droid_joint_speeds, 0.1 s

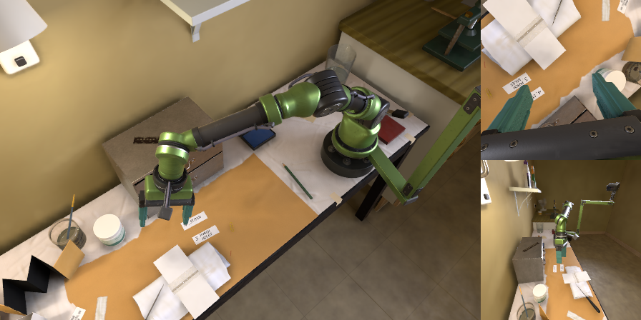R joints -23 44 -30 63 9 72 73, 590 87 169, 28 10 -95, 95 -18 26, 86. Camera 566 492 921, -22 -53 -82, -93 37 0

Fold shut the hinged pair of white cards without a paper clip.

[0.11, 0.32, 0.18, -0.41, -0.22, 0.31, -0.55, 0.08]
